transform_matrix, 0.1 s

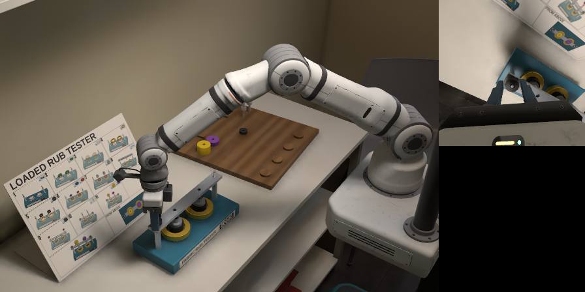R 510 484 144, 1 0 -100, 58 -82 0, 37. Base. Camera -287 1307 1203, 47 -66 -58, -81 -59 1
matrix: 0.816 0.577 0.010 0.510 0.577 -0.817 0.002 0.484 0.009 0.004 -1.000 0.144; gripper: 0.037
base: 0.000 0.000 0.000

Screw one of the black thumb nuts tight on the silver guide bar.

matrix: 0.458 0.889 0.004 0.509 0.889 -0.458 0.001 0.484 0.003 0.003 -1.000 0.144
